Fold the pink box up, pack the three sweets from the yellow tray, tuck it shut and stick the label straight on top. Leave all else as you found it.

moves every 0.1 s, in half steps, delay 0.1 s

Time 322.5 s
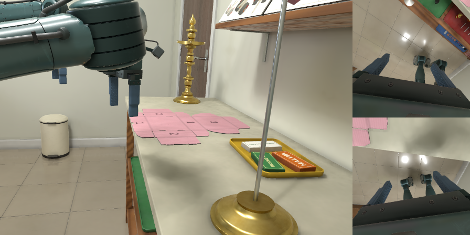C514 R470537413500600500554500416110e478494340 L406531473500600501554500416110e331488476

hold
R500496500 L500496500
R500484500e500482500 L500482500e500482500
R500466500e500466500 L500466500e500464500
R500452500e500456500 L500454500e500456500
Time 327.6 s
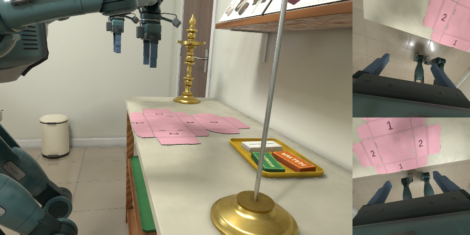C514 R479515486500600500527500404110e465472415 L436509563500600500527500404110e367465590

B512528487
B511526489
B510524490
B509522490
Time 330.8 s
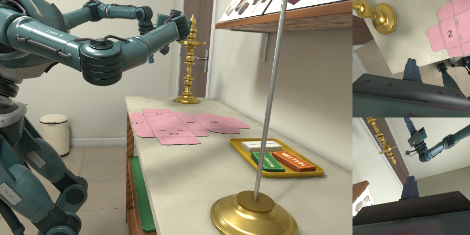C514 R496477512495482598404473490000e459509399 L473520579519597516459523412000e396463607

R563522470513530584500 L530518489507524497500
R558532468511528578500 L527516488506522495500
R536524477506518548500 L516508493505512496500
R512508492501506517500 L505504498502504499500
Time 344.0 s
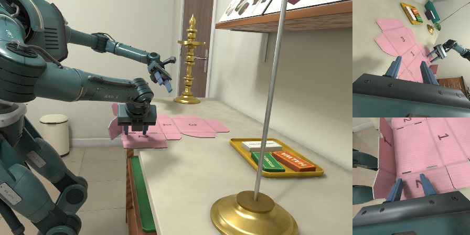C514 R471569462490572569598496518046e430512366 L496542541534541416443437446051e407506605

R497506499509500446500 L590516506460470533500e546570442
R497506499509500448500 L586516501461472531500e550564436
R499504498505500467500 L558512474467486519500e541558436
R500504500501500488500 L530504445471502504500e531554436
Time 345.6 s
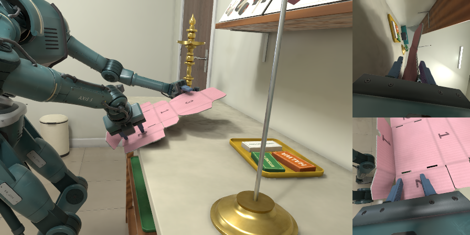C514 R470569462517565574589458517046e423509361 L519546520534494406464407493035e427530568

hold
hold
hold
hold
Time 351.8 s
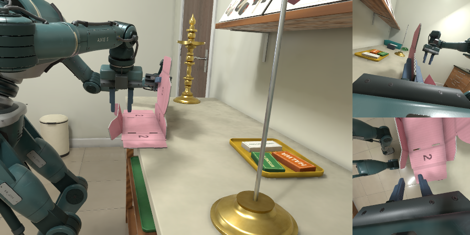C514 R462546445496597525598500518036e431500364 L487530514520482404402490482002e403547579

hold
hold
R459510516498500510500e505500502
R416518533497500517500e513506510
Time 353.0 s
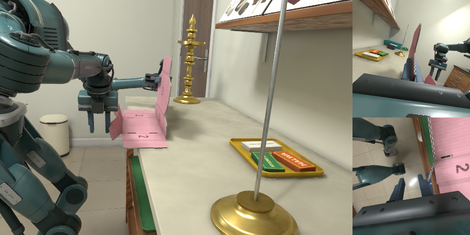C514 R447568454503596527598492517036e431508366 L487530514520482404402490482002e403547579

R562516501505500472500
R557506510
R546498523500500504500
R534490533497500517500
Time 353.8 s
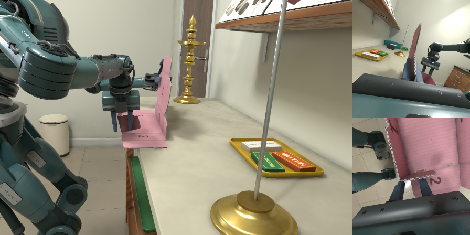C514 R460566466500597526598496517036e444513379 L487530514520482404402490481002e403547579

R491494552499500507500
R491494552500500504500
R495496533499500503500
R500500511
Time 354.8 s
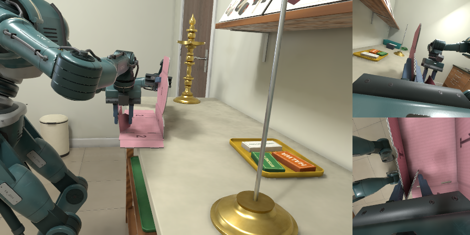C514 R458564476496597525598500517036e451515388 L487530514519483403402490483003e403547579

hold
hold
R500502500501500502497
hold
R502502499500500500497
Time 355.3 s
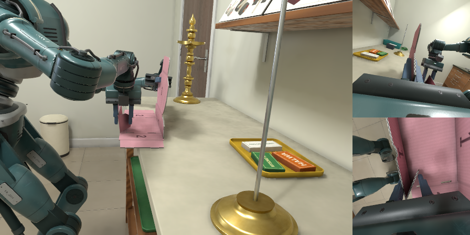C514 R458564476495597525598500517033e450515388 L487530514519483403402490483003e403547579

hold
R502502499500500500497
hold
R502502499500500500497
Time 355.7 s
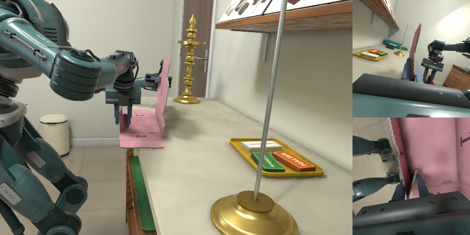C514 R458564476496597525598500517028e450515388 L487530514519483403402490483003e403547579

hold
R500502500501500502496
hold
R503500501500500500496
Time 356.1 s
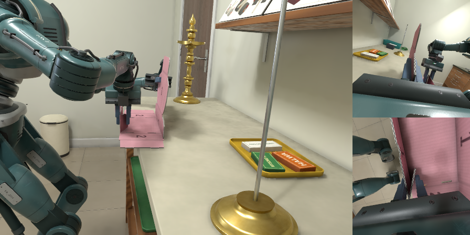C514 R458565475495597526599500517021e450515387 L487530514519483403402490483003e403547579

hold
R503502501500498500496
hold
R503500501500500500497
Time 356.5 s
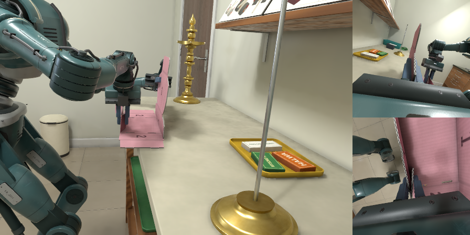C514 R458565475495597525598500518014e450515388 L487530514519483403402490483003e403547579

hold
hold
R504502500500500500519
hold
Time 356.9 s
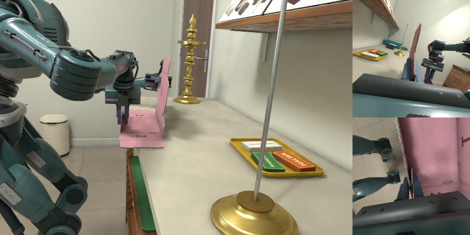C514 R458565475495597525598500518013e450515388 L487530514519483403402490483003e403547579

hold
hold
R503500497
R505500472
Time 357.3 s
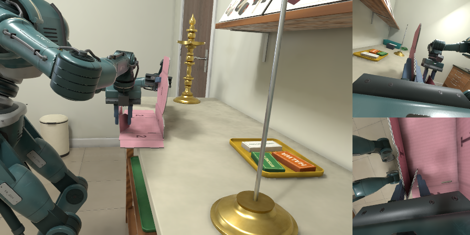C514 R458564475495597525598500518030e450515388 L487530514519483403402490483003e403547579

R510502445
R511502432
R511502436
R507502462
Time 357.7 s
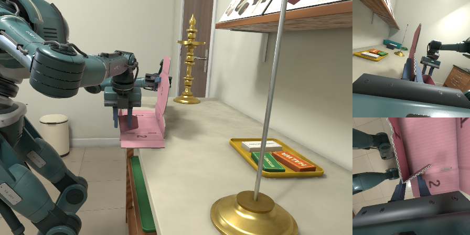C514 R460564462496597525598500518030e443511376 L487530514519483403402490482003e403547579

R503502488
hold
hold
hold
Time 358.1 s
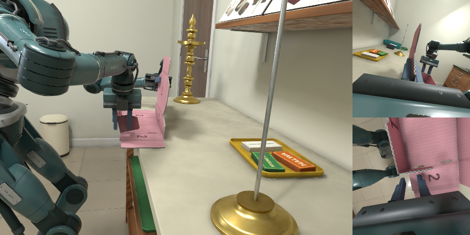C514 R460564461496597525598500518030e442511375 L487530514519483403402490482003e403547579

hold
R503500501
hold
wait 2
R530484469500500500470
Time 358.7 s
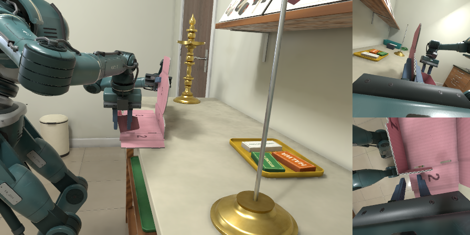C514 R460564461496597525598500518030e442511375 L487530514519483403402490482003e403547579

R555470442503504503500
R564476452509522516500
R563492479516540526500
R563500494519548533500
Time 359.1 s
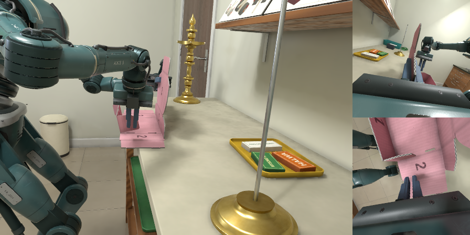C514 R473560452491594533600509503000e438507371 L487530514519483403402490482003e403547579

R562500496520552535500
R563500498520552535500
R563500498520552535500e509506509
R565500499522554534500
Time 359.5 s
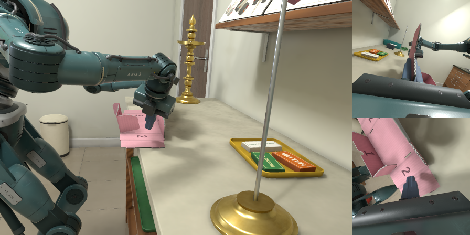C514 R486559451483584552588537469000e440509373 L487530514519483403402490482003e403547579

R565500499522552534500
R569504507518544529500
R568508520513536525500
R544512544508522514500
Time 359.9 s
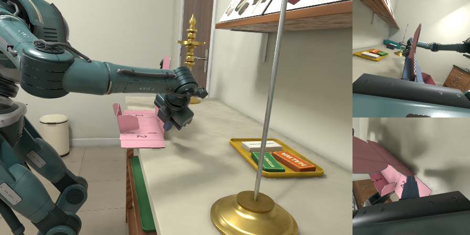C514 R500560453486572568563560450000e443513378 L487530514519483403402490482003e403547579

R512514560
R483512540498508496500
R465506509499518494500
R457502493500528491500
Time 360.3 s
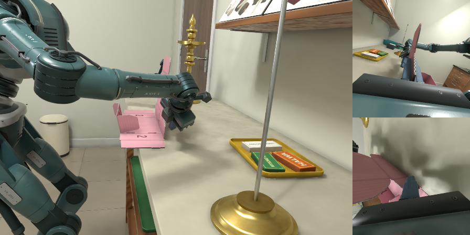C514 R498562461493571570558560444000e442515378 L487530514519483403402490482003e403547579

R457502497500534489500e447474440
R459502505499538487500
R460504513497540488500
R463504521496538491500
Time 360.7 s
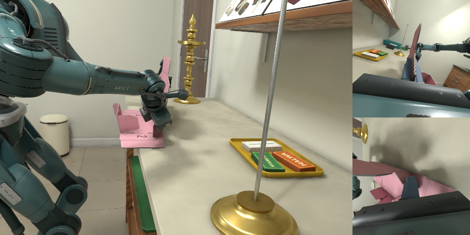C514 R489562462520571567545554429000e433510367 L487530514519483403402490482003e403547579

R468502525496536491500
R472500530497534493500
R479500536498530495500
R489498544500522496500
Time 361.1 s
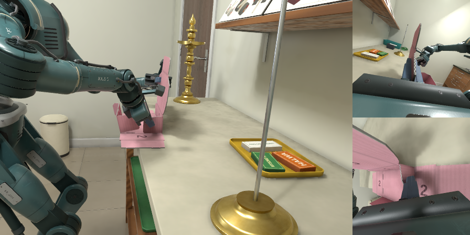C514 R482562468539571558530550419000e432513368 L487530514519483403402490482003e403547579

R499500551499516498500
R513500553500514500500
R527502549500512500500
R532502536500508500500
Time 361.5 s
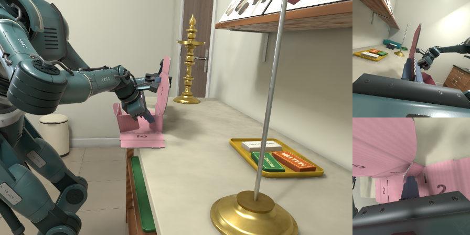C514 R484561479546571554521550416000e439521378 L487530514519483403402490482003e403547579

R529502522500506500500
R519502509
R510500502
R506500499
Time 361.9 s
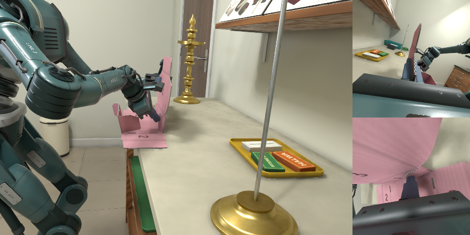C514 R488561482547571552519550415000e441523382 L488530514520482404402491481003e403547579

hold
R505500498500500500540
R502484490500500500540
R497466479500500500540
R493458475500500500540e494466472
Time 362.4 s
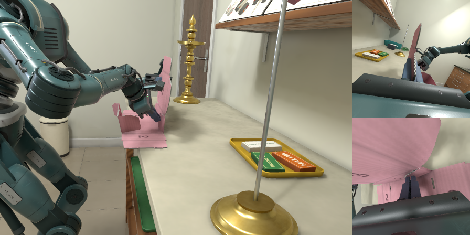C514 R488559481547571552519550415012e441521380 L488530514520482404402490481003e403547579

R492458468501500502538
R484468444506496513500
R472482412511494526500
R467490397515494533500
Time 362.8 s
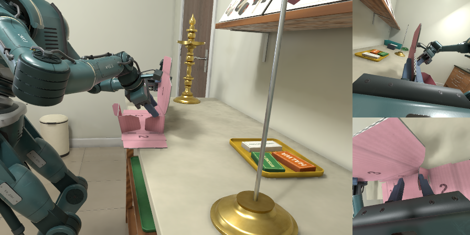C514 R484551471542572555517553417048e433510368 L487530514520482404402490481003e403547579

R467498397515494533500
R470516399510498528500
R472534399507500525500
R472544399507502525500
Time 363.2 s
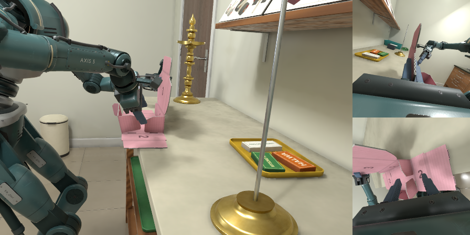C514 R477552449525574563506563423054e415496356 L487530514520482404402490481003e403547579

R471546401507502525500
R471546401504502524500
R473542405504502524500
R484528439505500515500
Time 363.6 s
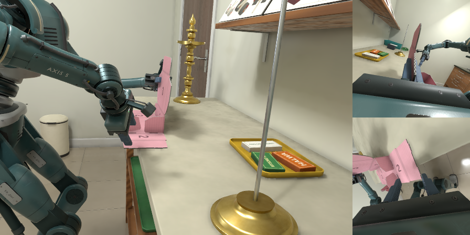C514 R470561427513575565493566426054e406488353 L487530514520483404402490481003e403547579

R495512478
hold
R501500502498500501500
hold
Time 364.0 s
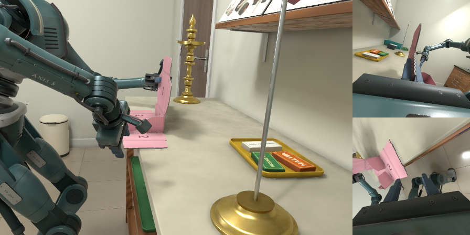C514 R468564421509574567490567427054e406488353 L487530514520483404402490481003e403547579

hold
R504552505500498500500
R504596509
R500586524
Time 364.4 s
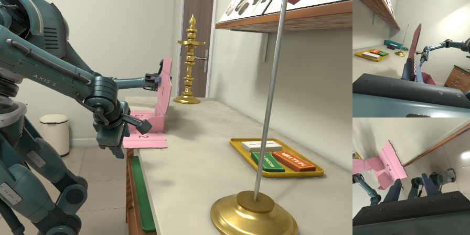C514 R468571422508574566491567426054e410493354 L487530514520483404402490481003e403547579

R497546537500498500500
R498508534
R500482524
R502456519500498500500
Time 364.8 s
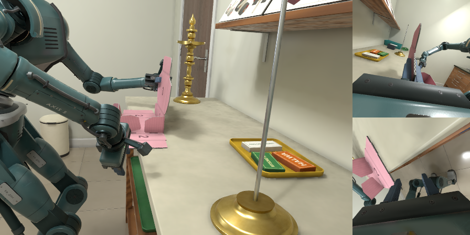C514 R468579428508574566491567426054e412497355 L487530514520483404402490481002e403547579

R504438523500494500500
R508436523496488502500
R514442522494484501500
R530456524492484501500
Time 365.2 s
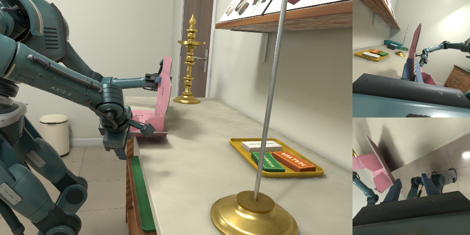C514 R469566432504575566496566425054e413495355 L487530514520483404402490481003e403547579

R546468525491484500500
R555474526491484500500e558528527
R552474529491486500500e560522530
R534468531488488499500e550516528
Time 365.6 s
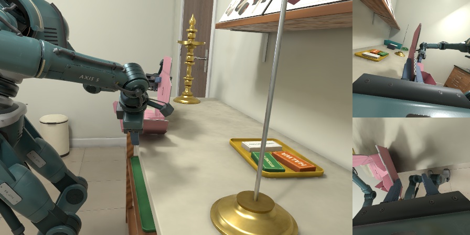C514 R478559437496579561505561421054e424501360 L487530514520483404402490481002e403547579

R509464535487488499500
R494462540484488498500
R487464545480490496500
R486468548476492495500
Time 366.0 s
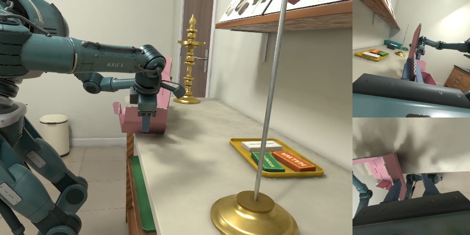C514 R480551445492586551513551415054e433502365 L487530514520483404402490481002e403547579

R487472550472494495500
R489480553467496495500
R492484550466498493500
R496492530478500495500
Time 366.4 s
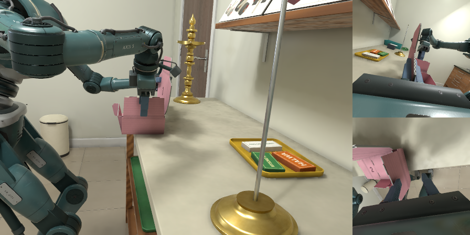C514 R477545457494595530518531407054e446502377 L487530514520483404402490481002e403547579

R500498511
hold
hold
R500506520487500490500
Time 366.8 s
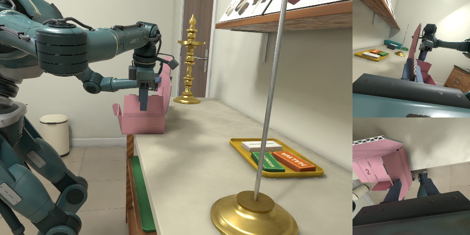C514 R476544459496597524518524405054e448502379 L487530514520483404402490481002e403547579

R500510539474502477500
R503520547474502466500
R510530542480504461500
R517542532493504459500
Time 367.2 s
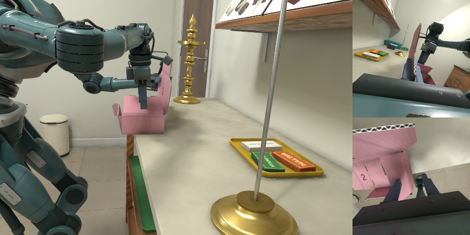C514 R476547467515599508520505402054e456503391 L487530514520483404402490481002e403547579

R524550524504502459500
R527552512507500457500e491526495
R531552501509500457500
R535556491509502461500
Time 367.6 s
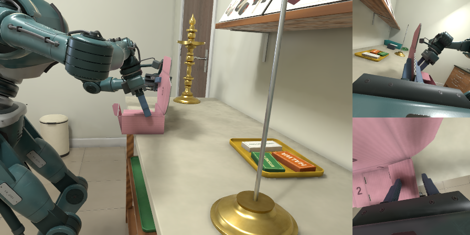C514 R481556471545589509519500402054e455508391 L487530514520483404402490481003e403547579

R534550483507502466500
R522540477500502480500
hold
hold
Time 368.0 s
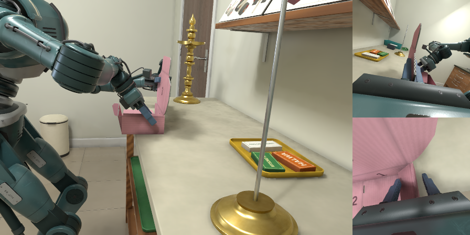C514 R484560472562576517522504402056e451512388 L487530514520483404402490481003e403547579

hold
hold
hold
hold
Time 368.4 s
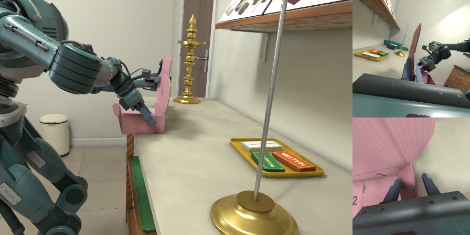C514 R484560472562576518522505403056e451512387 L487530514520483404402490481003e403547579

R514530483487506501460
R514530487489506500460
R515530489489506500460
R514530487489506500460
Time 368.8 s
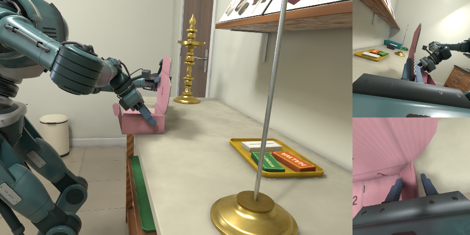C514 R484560473563575518522505403041e452513389 L487530513521483404402490481003e402547579

R513530485488506503462
R511530486
R511532486
R511532486493502503500
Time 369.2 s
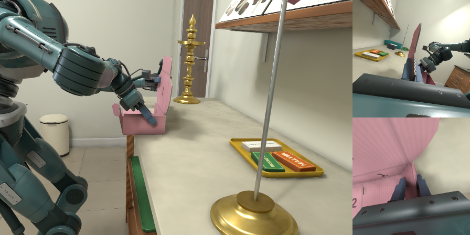C514 R485560472564575515520503402030e452513389 L487530513521483404402490481003e402547579

R511534486
R511534486
R511534486
R511536486
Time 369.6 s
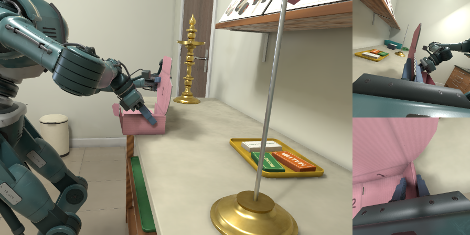C514 R485560472564575515520503402028e452513389 L487530513521483404402490481003e402547579

R511536486
hold
hold
hold
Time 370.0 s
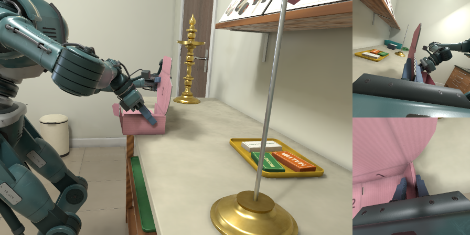C514 R485561472565575515520502402025e452513389 L487530513521483404402490481003e402547579

hold
hold
hold
hold
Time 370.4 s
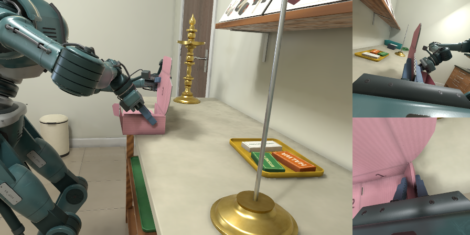C514 R485561471565575515520502402023e452513389 L487530513521483404402490481003e402547579

hold
hold
hold
hold
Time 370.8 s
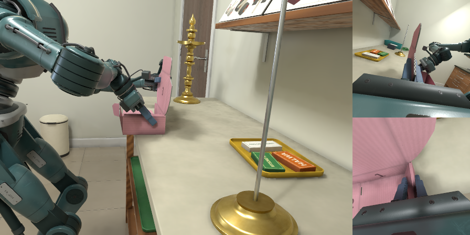C514 R485561471565575515520502402020e452513389 L487530513521483404402490481003e402547579

hold
hold
hold
hold
